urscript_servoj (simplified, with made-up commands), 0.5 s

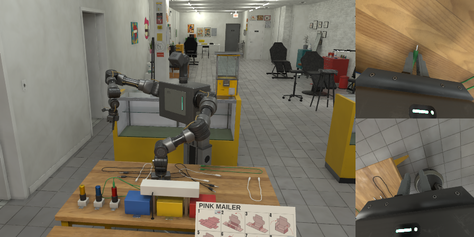R joints 115 54 -125 128 -75 -4 -145, 422 -391 203, 8 -12 -99, -82 -57 0, 23. L joints 79 36 -108 79 -62 6 10, 532 297 22, -9 -15 -98, -83 56 -1, 11. Torso joints 842. Base. Camera 1532 1474 943, -66 -69 -30, -72 69 0
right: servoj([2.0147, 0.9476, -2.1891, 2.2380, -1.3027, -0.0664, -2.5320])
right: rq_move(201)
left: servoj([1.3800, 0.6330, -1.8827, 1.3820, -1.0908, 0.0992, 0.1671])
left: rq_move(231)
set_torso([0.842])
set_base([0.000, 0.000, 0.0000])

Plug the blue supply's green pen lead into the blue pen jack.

left: servoj([1.5159, 0.5379, -1.8837, 1.4318, -1.2198, 0.0159, 0.2134])
left: rq_move(255)
set_base([0.000, 0.000, 0.0004])
